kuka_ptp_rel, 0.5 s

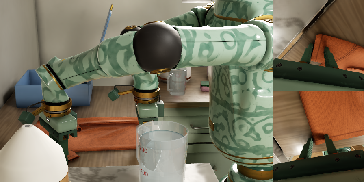R joints 91 -12 -93 87 115 -108 132, 367 136 14, -1 -2 -100, 3 -100 2, 34. L joints 110 32 -118 80 125 -78 99, 588 205 13, 3 -5 -100, 54 -84 5, 33. Torso joints 252. Base. Camera 449 1076 460, -6 -95 -31, -100 6 0

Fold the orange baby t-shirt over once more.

R: PTP_REL {A1 0.18, A2 0.21, A3 -0.10, A4 0.37, A5 0.13, A6 -0.07, A7 0.18}
R: GRIP(24.4)
L: PTP_REL {A1 -0.16, A2 -0.29, A3 0.05, A4 -0.22, A5 -0.18, A6 0.14, A7 0.05}
L: GRIP(26.5)
